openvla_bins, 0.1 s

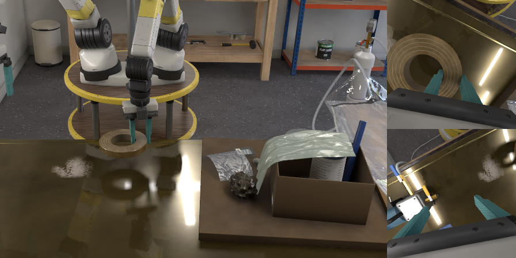R -629 -123 1613, -4 89 46, 99 10 -11, 110. L -180 38 1773, -3 88 47, 96 -10 25, 40. Camera 949, 4 -89 -46

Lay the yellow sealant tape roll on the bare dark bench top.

128 128 128 128 128 128 255 109 130 126 128 128 128 3
